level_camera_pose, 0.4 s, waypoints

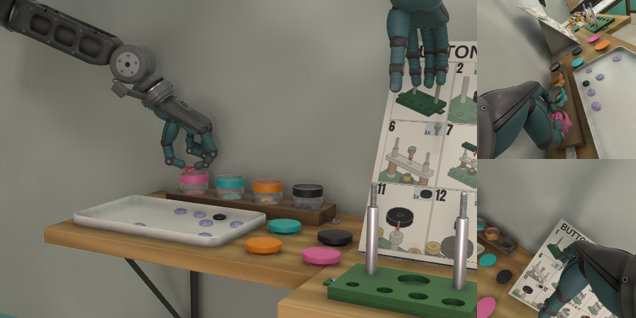R 228 61 958, 0 100 0, 49 0 87, 96, tips 15 -12 123, 21 106 124, 4 106 125, -13 107 122. L -87 247 1286, 3 100 5, -97 2 22, 8, tips 18 -31 107, 18 -62 108, 6 -45 65, -10 -42 58. Camera 312, 0 17 98, 100 0 0
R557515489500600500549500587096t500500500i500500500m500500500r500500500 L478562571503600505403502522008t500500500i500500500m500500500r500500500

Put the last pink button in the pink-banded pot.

L481563573503600506401502517010t500503501i500498500r500501500
